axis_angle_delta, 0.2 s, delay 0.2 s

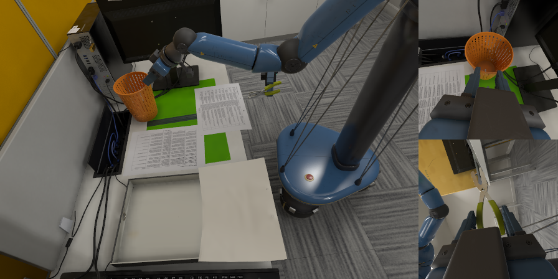R 327 -26 743, 7 100 -1, -5 0 -100, 60. L 777 170 947, 76 -9 -65, -12 -99 0, 36. Base. Camera 402 849 1436, 18 -62 -76, -98 -14 -11

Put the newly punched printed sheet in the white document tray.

right position: 0.0 0.0 0.0; rotation: 0.96 -0.14 -0.23 0.1; gripper: 5.9
left position: -9.4 -1.2 -1.9; rotation: 0.06 0.98 0.20 6.0
base: 0.0 0.0 0.0
